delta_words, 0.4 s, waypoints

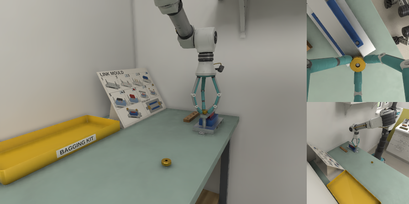R 208 214 752, 0 100 0, -11 0 -99, 24, tips 0 -19 198, 16 10 198, -16 9 199. Base. Camera 309, -1 22 98, 100 4 0

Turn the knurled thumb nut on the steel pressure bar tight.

R right 0 ccw 12 close 13t500499500i501500500m499500500 B500500500
